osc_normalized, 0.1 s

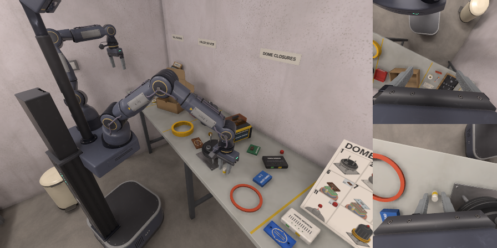R 240 -705 893, 0 0 -100, 13 99 0, 32. L 397 194 1234, 0 0 -100, 0 100 0, 110. Base. Camera -327 -957 1548, 65 53 -54, 60 -80 -7

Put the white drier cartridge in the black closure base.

[0.000, 0.000, 0.000, 0.000, 0.000, 0.000, 1.00, 0.000, 0.000, 0.000, 0.000, 0.000, 0.000, -1.00, 0.000, 0.000, 0.000]
